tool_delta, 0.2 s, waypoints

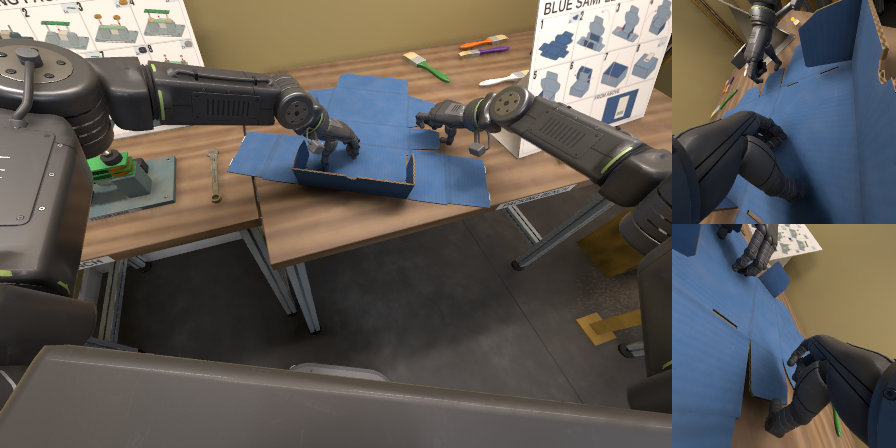R 233 451 552, -6 93 36, -80 -26 54, 30, tips 12 9 92, 13 68 91, 5 36 62, -9 34 55, -18 33 50. L 8 453 466, 0 100 1, -85 1 -52, 60, tips 13 -2 104, 17 -75 105, 3 -74 105, -10 -76 102, -23 -76 91. Base. Head 6 57. Camera 467, 0 84 54, 100 0 0

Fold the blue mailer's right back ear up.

R499516482496500500496t503503499i500500500m500500501r500500500l500500500 L499502512499501500506t504500500i500500500m499491501r500500500l500499499 B500501500
